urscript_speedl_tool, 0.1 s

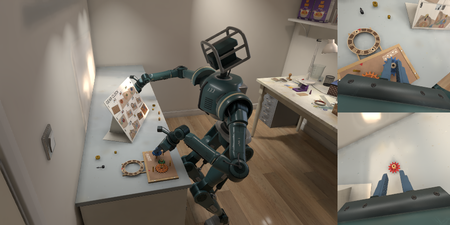R -310 768 1647, -69 72 2, 4 0 100, 32. L -47 765 958, -59 75 29, 43 0 90, 14. Base. Camera 836, 1 49 87, 100 -2 0

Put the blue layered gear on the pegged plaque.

speedl(in_tool([0.043, 0.000, 0.049, 0.00, 0.00, 0.00]), a=5) # right
rq_move(181) # right
speedl(in_tool([0.000, 0.000, 0.000, 0.00, 0.00, 0.00]), a=5) # left
rq_move(254) # left
set_base([0.000, 0.000, 0.00])
